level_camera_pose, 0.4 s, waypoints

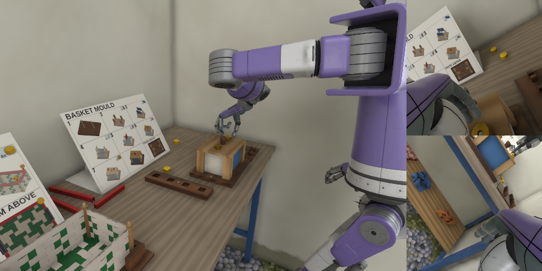R 603 534 876, -6 93 36, -96 -15 25, 96, tips 15 -12 123, 21 106 124, 4 106 125, -13 107 122. L 118 355 965, 0 100 0, 97 0 -24, 33, tips 15 -23 124, 24 -71 125, 6 -71 126, -10 -40 66. Base. Camera 1303, 1 36 93, 100 -4 0
R651633469494593536404485525096t500500500i500500500m500500500r500500500 L529589491500600500597500476033t500500500i500500500m500500500r500500500 B500500500

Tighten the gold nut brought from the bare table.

R651634469 L530592491500600500599500511033
